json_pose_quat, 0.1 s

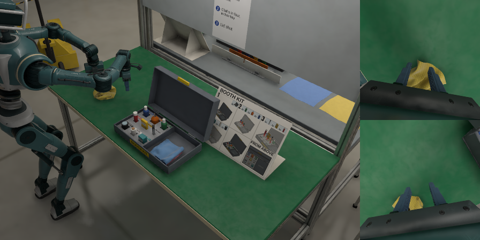R 515 -270 896, 0 1 -100, -48 -88 -1, 46. L 440 -48 860, 0 1 -100, 91 -42 -1, 42. Base. Camera -415 -1730 2094, 52 56 -65, 74 -68 1
{"right": {"position": [0.515, -0.270, 0.896], "rotation": [0.005, -0.968, 0.249, 0.002], "gripper": 0.046}, "left": {"position": [0.440, -0.048, 0.860], "rotation": [0.005, -0.842, -0.539, -0.002], "gripper": 0.042}, "base": [0.000, 0.000, 0.000]}

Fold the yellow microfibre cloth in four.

{"left": {"position": [0.440, -0.050, 0.859]}}
